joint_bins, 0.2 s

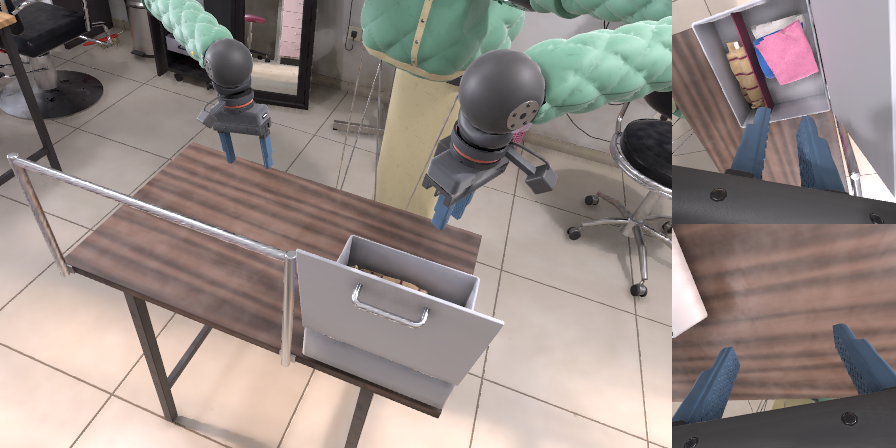R joints 78 35 -86 106 84 -80 54, 730 -20 1015, -3 19 -98, 28 -94 -19, 80. L joints 115 57 -116 91 -70 88 -74, 806 447 1203, -11 -7 -99, 97 -24 -9, 24. Torso joints 780. Camera 1330 587 1653, -62 -38 -69, -60 80 10

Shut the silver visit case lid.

127 139 128 137 125 127 126 184 123 116 128 107 135 134 142 55 128
